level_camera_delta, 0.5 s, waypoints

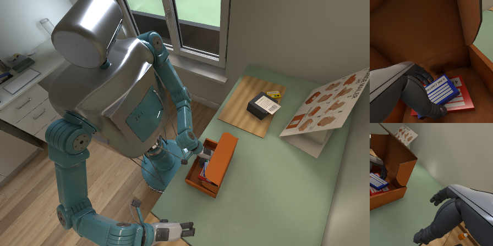R -129 706 14, 11 97 19, 99 -8 -15, 83, tips 15 -2 125, 21 96 126, 4 96 125. L 6 838 264, -2 98 -21, -99 0 11, 66, tips 15 -4 124, 21 -86 125, 4 -85 125. Base. Camera 1638, -12 84 53, 99 15 0

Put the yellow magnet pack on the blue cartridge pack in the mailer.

R500500500500500500501t500500500i500500500m500500500 L500501500500500500511t500504500i500494500m500491500 B500500500
